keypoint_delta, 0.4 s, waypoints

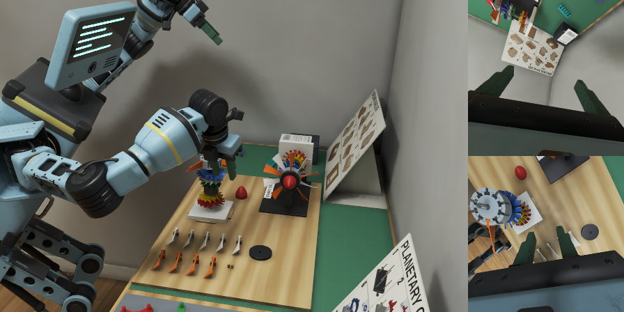R -17 518 1102, 18 94 30, 87 0 -50, 38. L -51 236 1483, 70 71 8, -11 0 99, 110. Base. Camera 1503, 1 39 92, 100 -2 0

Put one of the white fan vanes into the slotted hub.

R552618429468501493481501527 L500500500 B500500500
